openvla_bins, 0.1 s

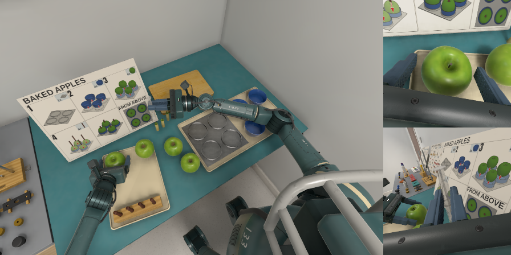R -155 -85 720, -100 7 -6, -9 -86 51, 12. L -308 134 750, -15 -41 90, 99 -13 11, 96. Base. Camera 774, 2 -51 -86

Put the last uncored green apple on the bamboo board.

128 128 128 128 128 128 0 128 128 128 128 128 128 134 128 128 128
